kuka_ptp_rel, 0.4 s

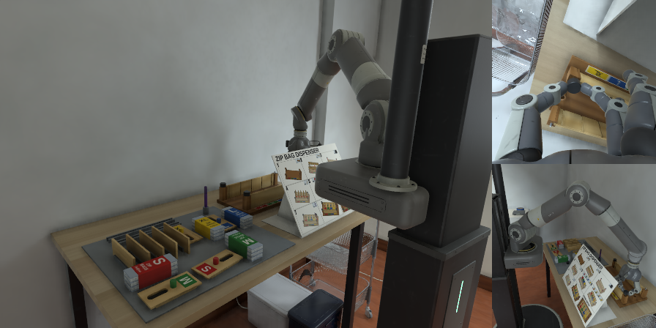R joints 28 49 8 87 -23 52 -152, 636 -235 110, 0 0 -100, -53 85 0, 21, tips 0 -23 175, 30 95 176, 0 21 178, -30 95 176. Torso joints 764. Base. Camera -404 749 493, 81 -54 -24, -55 -84 2

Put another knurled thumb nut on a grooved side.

PTP_REL {A1 -0.07, A2 0.13, A3 -0.01, A4 0.22, A5 0.05, A6 -0.47, A7 0.28}
GRIP(6.0)
SET_thumb({thumb_x 0.0, thumb_y -1.2, thumb_z 0.9})
